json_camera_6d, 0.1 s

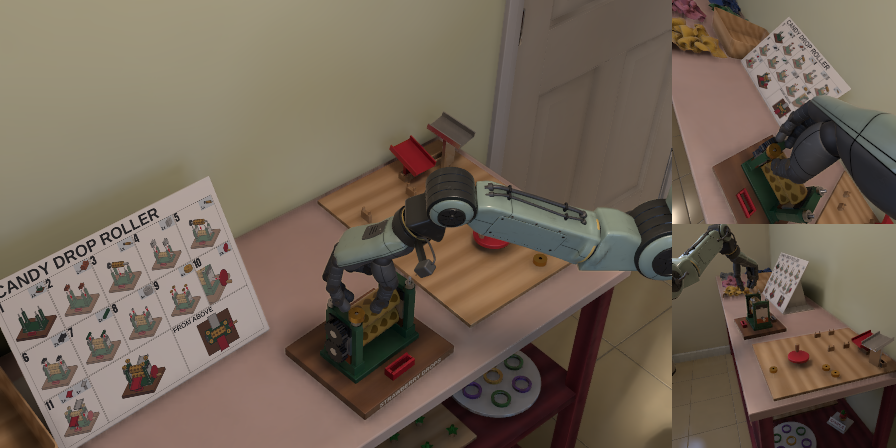R 40 123 1638, -1 75 66, -96 -20 22, 29, tips 19 32 148, 31 80 150, 8 80 150, -13 48 78. Base. Camera 1358, 0 -75 -66
{"arm": {"position": [0.040, 0.123, 1.638], "rotation": [-0.291, 0.626, -0.723, -0.957, -0.195, 0.216], "gripper": 0.029, "thumb": [0.019, 0.032, 0.148], "index": [0.031, 0.080, 0.150], "middle": [0.008, 0.080, 0.150], "ring": [-0.013, 0.048, 0.078]}, "base": [0.000, 0.000, 0.000]}

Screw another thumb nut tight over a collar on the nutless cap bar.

{"arm": {"position": [0.066, 0.100, 1.645], "rotation": [-0.249, 0.636, -0.730, -0.968, -0.161, 0.190], "gripper": 0.029, "thumb": [0.019, 0.032, 0.148], "index": [0.030, 0.080, 0.150], "middle": [0.008, 0.080, 0.150], "ring": [-0.014, 0.048, 0.079]}, "base": [0.000, 0.000, 0.000]}
